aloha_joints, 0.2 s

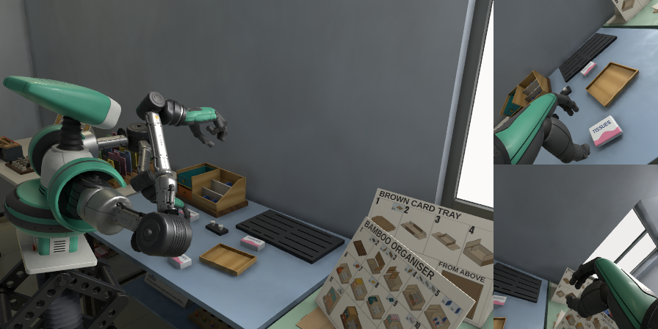R joints 80 73 -9 135 74 -98 46, 401 -272 1254, 50 0 -87, 87 0 50, 18, tips 15 30 124, 24 63 125, 7 63 125, -10 41 66, -21 39 59. L joints 100 13 -99 125 55 -103 122, 356 -51 889, -1 1 -100, -98 -20 1, 64, tips 15 -7 124, 23 -86 125, 6 -86 125, -10 -40 66, -21 -39 60. Torso joints 217. Base. Camera -151 -1343 1605, 49 80 -33, 85 -52 1
[1.749, 0.220, -1.732, 2.174, 0.968, -1.789, 2.130, 0.66, 0.015, -0.007, 0.124, 0.023, -0.086, 0.125, 0.006, -0.086, 0.125, -0.010, -0.040, 0.066, -0.021, -0.039, 0.060, 1.388, 1.266, -0.164, 2.361, 1.288, -1.715, 0.800, 0.19, 0.015, 0.030, 0.124, 0.024, 0.063, 0.125, 0.007, 0.063, 0.125, -0.010, 0.041, 0.066, -0.021, 0.039, 0.059, 0.217, 0.000, 0.000, 0.000]

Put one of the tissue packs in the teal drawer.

[1.751, 0.232, -1.732, 2.193, 0.965, -1.792, 2.138, 0.67, 0.015, -0.007, 0.124, 0.023, -0.086, 0.125, 0.006, -0.086, 0.125, -0.010, -0.040, 0.066, -0.021, -0.039, 0.060, 1.431, 1.244, -0.193, 2.367, 1.282, -1.742, 0.811, 0.19, 0.015, 0.031, 0.124, 0.024, 0.064, 0.125, 0.007, 0.063, 0.125, -0.010, 0.041, 0.066, -0.021, 0.039, 0.059, 0.217, 0.008, -0.016, 0.001]
